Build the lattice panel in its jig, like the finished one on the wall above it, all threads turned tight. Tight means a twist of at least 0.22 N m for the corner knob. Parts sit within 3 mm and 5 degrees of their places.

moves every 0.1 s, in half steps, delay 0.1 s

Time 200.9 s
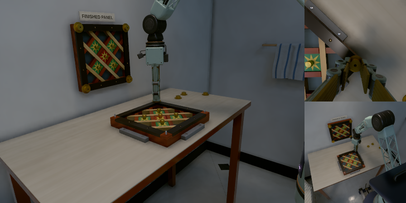C517 R504571512500600500518500598027e568399466

R500504500500528500500
R500504500500510500510
R500504500500502500509
hold
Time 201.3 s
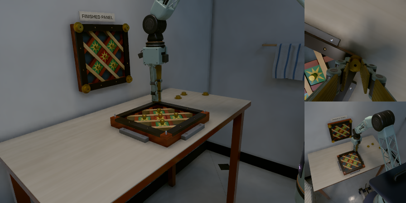C517 R504571512500600500541500591028e568399466

hold
R500502500500498500500
R500500500500484500500
R500498500500466500500
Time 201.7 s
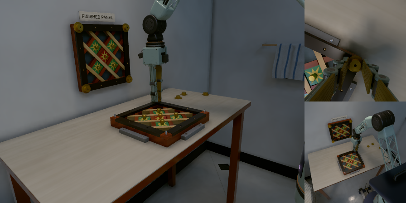C517 R504572512500600500541500591036e568399466

R500498500500444500500
R500498500500426500500
R500500500500416500500
R500500500500414500500
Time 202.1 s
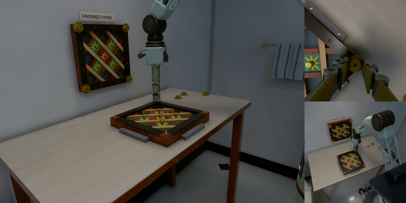C517 R504571512500600500505500600036e568399466

R500500500500414500500
R500500500500416500500
R500500500500416500500
R500500500500414500500
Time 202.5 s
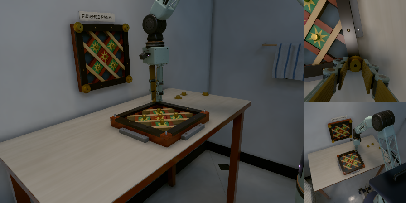C517 R504571512500600500445500584036e568399466

R500500500500414500500
R500500500500416500500
R500500500500416500500
R500500500500414500500
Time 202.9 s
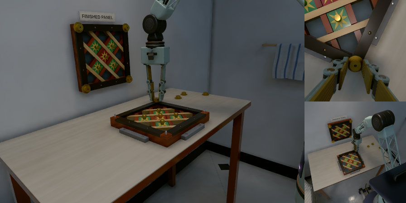C517 R504571512500600500407500536036e568399466

R500500500500414500500
R500500500500416500500
R500500500500416500500
R500500500500414500500
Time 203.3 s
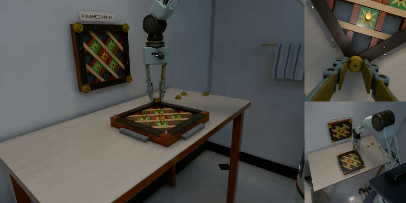C517 R504571512500600500403500475036e568399466

R500502500500414500500
R500502500500416500500
R500500500500416500500
R500498500500416500500
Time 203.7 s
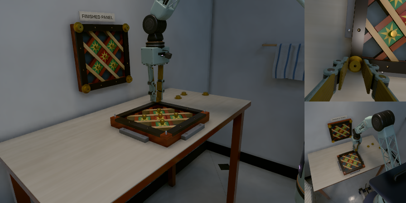C517 R504571512500600500431500428036e568399467

R500500500500414500500
R500500500500414500500
R500500500502414501500
R499500502502416501500
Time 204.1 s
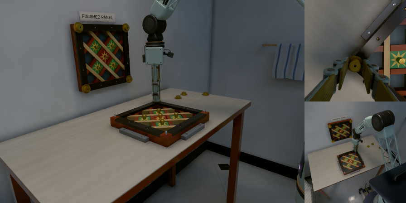C517 R504571512500600500486500401036e568399467

R500500500500416500500
R500500500501416498500
R500500500500414500500
R500500500500414500500
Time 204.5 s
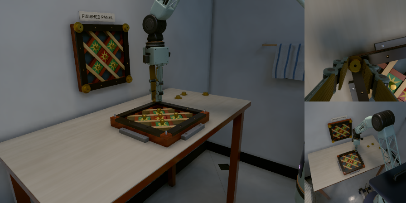C517 R504571512500600500553500415036e568399466

R500500500500416500500
R498500499500416500500
R500500500500414500500
R500500500500414500500
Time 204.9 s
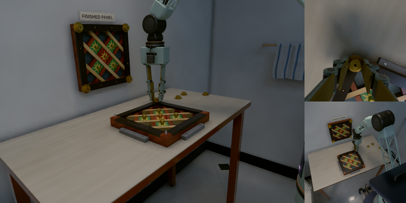C517 R504571512500600500589500455036e568399466

R500500500500416500500
R500500500500426500500
R500500500500444500500
R500500500500466500464
